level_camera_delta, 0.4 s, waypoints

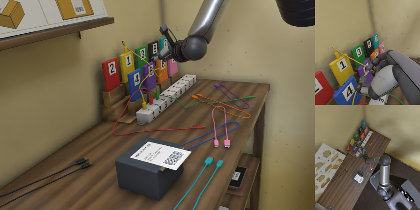R -28 217 942, -83 43 36, 36 -10 93, 9, tips 14 24 91, 14 55 92, 5 37 63, -8 34 55. Base. Camera 419, -3 38 93, 100 8 0

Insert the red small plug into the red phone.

R536558433478481447500t500500500i500500500m500500499r500499500
